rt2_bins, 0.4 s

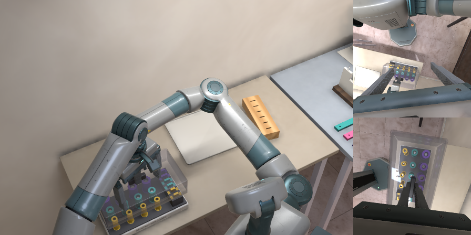R 562 -6 209, 0 0 -100, 93 -37 0, 16. L 369 134 488, 0 0 -100, 0 100 0, 128. Base. Camera -198 573 1550, 46 -49 -74, -76 -65 -4

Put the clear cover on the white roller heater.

0 128 128 104 128 128 128 255 128 128 128 128 128 128 0 128 128 128
